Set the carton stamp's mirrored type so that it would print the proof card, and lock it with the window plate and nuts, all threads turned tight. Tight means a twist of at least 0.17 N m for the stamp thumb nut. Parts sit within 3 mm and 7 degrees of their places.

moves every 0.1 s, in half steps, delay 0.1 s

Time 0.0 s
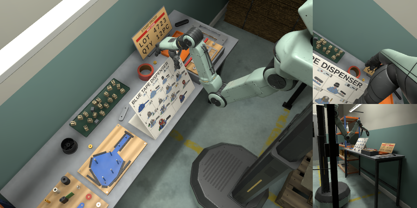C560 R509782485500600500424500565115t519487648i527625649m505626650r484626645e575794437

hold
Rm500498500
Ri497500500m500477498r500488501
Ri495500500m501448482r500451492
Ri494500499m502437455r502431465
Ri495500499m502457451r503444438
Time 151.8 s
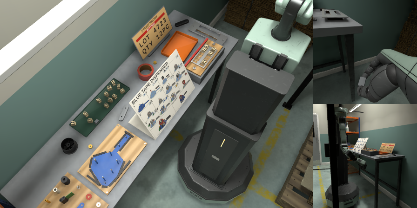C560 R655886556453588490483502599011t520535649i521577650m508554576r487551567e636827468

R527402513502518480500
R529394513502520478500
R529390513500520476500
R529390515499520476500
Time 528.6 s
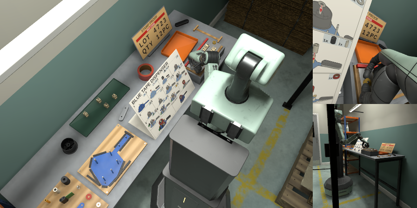C560 R550838513499600500472499596005t518537628i526570631m508553578r487550570e563813405

R508504501500506500500
hold
Rt509518492i502482489r500501499
Rt505509496i501491495
Rt499500500i499500500r500499500
Rt499499500i499501500r500499501
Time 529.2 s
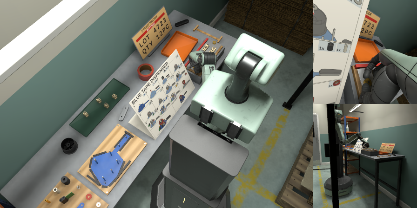C560 R550838513500600501479499598005t517537629i526570631m508554576r487551568e562813404

hold
Rt500498500i500502500
Rt500498500i500503501
Rt500494501i499508501m500500502r500500501
Rt503494501i498511501m500499507r500498506
Rt505495500i497510501m500498509r500498507
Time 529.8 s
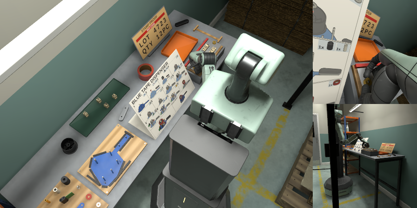C560 R551838513500600501480499598010t517534629i526573630m508554576r487551569e562813404

R500502500t506497500m500499508r500499507
Rt503503500i498500501m499500507r500500506
Rt501505499i500496499m500501503r500500503
R500502500498486500500t501512496i502489496m500501498r500500498
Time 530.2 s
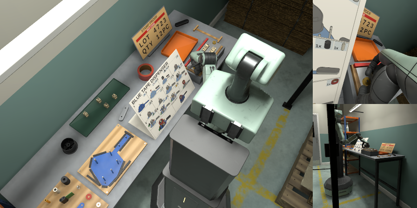C560 R551838513500600501480499598017t523530629i523580630m508552587r487549578e563813404

R500502500498464500500t501516494i503484493m500500496
R502500502500444500500t501512496i502489496m500500496r500500496
R500500502500432500500t499497501i499506503m500500503r500500503
R500502502500430500500t497495502i498507503m500500503
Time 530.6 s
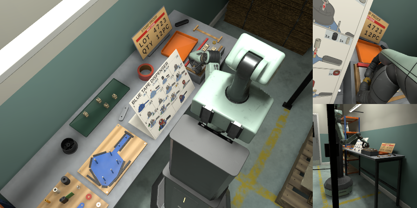C560 R551838512500600500456500590006t525538627i524573628m508552585r487549575e564812408

R502502504500432500500t496494502i498509503r500500504
R502502502500448502500t498498501i500498501m500500502
R500502500498474502500
Rt501500500
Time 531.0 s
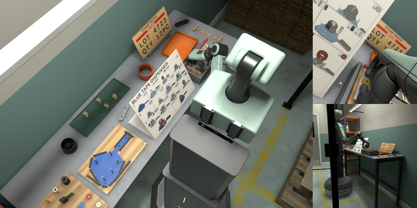C560 R551838513500600501419499559013t521533629i523578630m508552588r487549580e568808418

Ri501496501
R500502500i500496501
Ri500496501
Ri500495500
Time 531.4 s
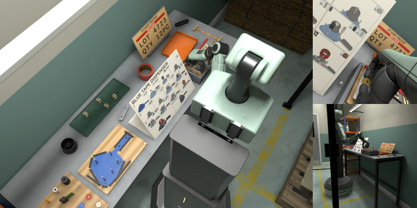C560 R551838513500600500418500557009t522533629i524572630m508552589r487549580e569807419

Rt500507498i501495498m500500499r500500499
Rt501515494i502488493m500500496r500500496
Rt502521490i504483488
R500504500500512500500i504482488m500500496r500500496
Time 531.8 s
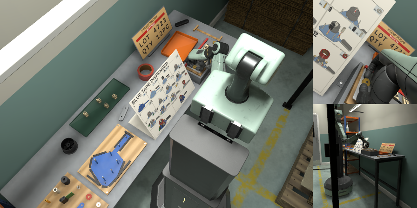C560 R551838513500600500418500557007t522535629i524571631m508552587r487549578e569807419

R500504500500538500500t502521490i504479488m500500496r500500497
R502504500500560500500i504480488m500500496r500500497
R502504500500572500500m500500496r500501497
R502504500500574498500
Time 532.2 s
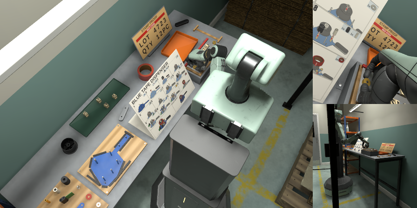C560 R551838513500600500429500571006t520536629i525571631m508552583r487549574e567810413

R504504500500566498500t507520490m500500496r500501497
R506504501500552500500
R508504501500530500500t508519490m500501497r500501497
hold
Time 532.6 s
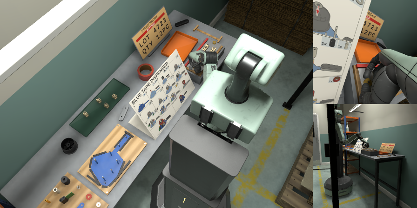C560 R550838512500600500472500596005t518537628i526570631m508552578r487550570e563813405

hold
Rt508517492i502483490m500501500r500501499
Rt504508497i500492496
Rt500499500i501500500m500499500r500500501
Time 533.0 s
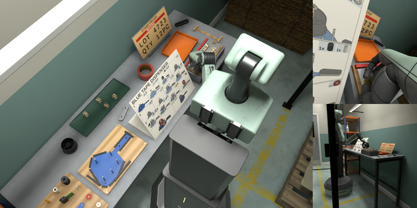C560 R550838512500600500479500598005t517538629i525569631m508554576r487551568e562813404

Ri501500500m500499500r500499501
Rt500499500i501501500
Rt500499500i500502500
Rt500498500i500503501
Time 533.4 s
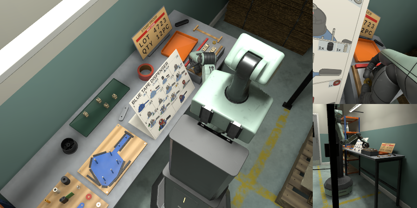C560 R550838513500600500479500598006t518536629i526570630m508553576r487551568e562813404

Rt500493501i499508501m500500502r500499502
Rt502493501i498511501m500499507r500498506
Rt504495500i496512501m500498509r500499507
Rt505498500m500500511r500499509
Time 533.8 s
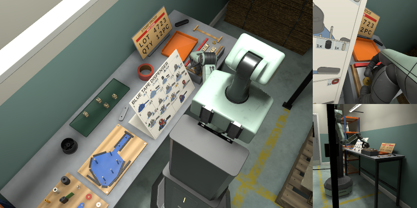C560 R551838512500600500480500598015t518531629i526576630m508553579r487549571e563813404

Rt503504500i498500501
R498502500500500500500t501504499i500496500m500501503r500500502
R498502500500484500500t501510497i502490497m500500497r500501497
R500502500500462500500t501516494i503484493r500500496
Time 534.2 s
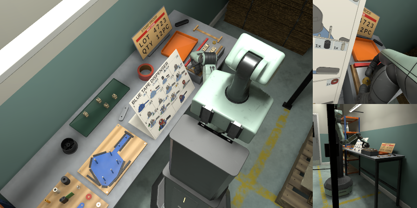C560 R551838513500600500478500598013t523533628i523578630m508552589r487549579e563813404

R502500502500444500500i502487495m500500496r500500496
R502500502500432500500t500508498i501492498m500500496r500500497
R502500504500428500500t498503499i501496499m500500496r500500497
R502502504500432500500t496498500i500501500m500500496r500501497
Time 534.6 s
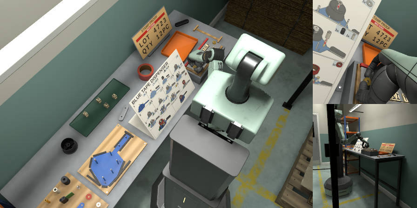C560 R551838512500600500438500578005t526539627i524573629m508552583r487549574e566811410

R502502504500450500500t496502499i501497499m500500496r500501497
R503500506498478502500t497508496i501492496m500500496r500501497
Rt498514493i502487493m500501497r500501497
R503500506500500500500m500501498
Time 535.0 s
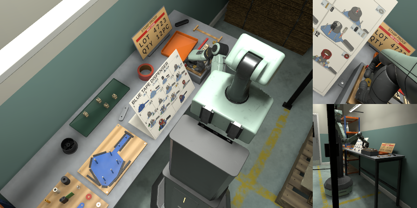C560 R550838512500600500418500557003t526540627i524571628m508552578r487550570e568808418

R505500507500514500500t498518493i503484493m500501498r500501498
R505500507500540500500t498517493
R507500507500562500500t498517493i503483492
R510502505500574500500t497516492i503483491
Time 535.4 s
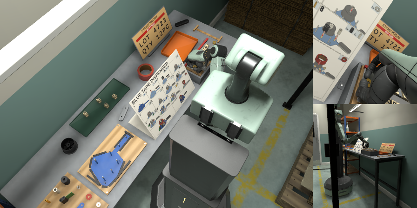C560 R550838512500600500426500567000t528544626i525569629m508554576r487551568e567809415

R510502505500574500500i502483491
R512502505500566500500
R514502505500550498500t498512495i501485492
R514502505500526498500t499513494i502485492
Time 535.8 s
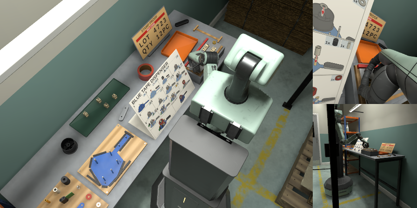C560 R550838512500600500473500596000t526549625i527563628m508554576r487551568e563813406

Rt496497504i498501503m500499514r500497512
Rt497500503i499500502
Rt497501503
Rt497495502i499507501
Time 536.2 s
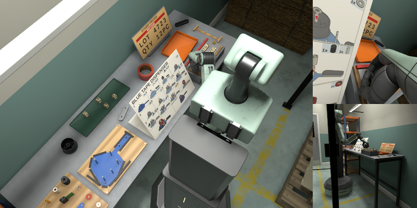C560 R549837512500600500479500598000t525548627i525563630m508552587r487548577e562813405

Rt497491502i498512501
Rt497487503i497517501
Rt498485501i497521502
Rt499487501i497519502
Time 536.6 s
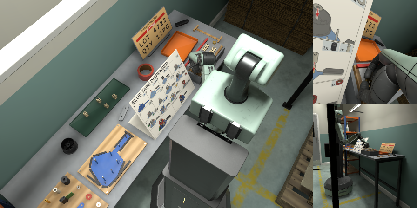C560 R550838512501600500479500598005t522539629i524574629m508553590r487548579e562813404

R506502503500502502500t499491500i499506501
R498502500t500502499i500499500
Rt501512497i501490498m500500497r500500498
R498502500500492500500t502520493i503483494m500499496r500500496
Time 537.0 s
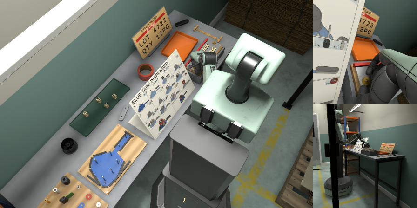C560 R552838513500600500480500598019t522530629i523584630m508553590r487548579e563813404

R500500502500470500500t502519493i503483493m500500496
R502500504500450500500t502514495i502490496m500500496r500500496
R500500504500436500500t500510496i501493497m500500496r500500497
R499500506500428500500t498504498i501496499m500500496r500500497
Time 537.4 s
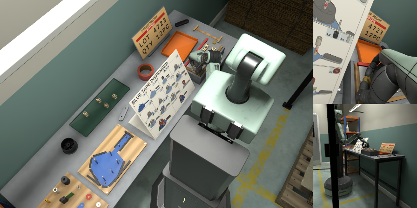C560 R551838512501600500454500589005t525540627i524576628m508553584r487548574e564812407

R501502506500430502500t497500499i500499500m500500496r500501497
R501500506500440502500t497502498i500499499m500500496r500501497
R502500504500466500500t498510496i501493497m500501497
R500498504500496500500t499516493i502488494m500501498r500501498
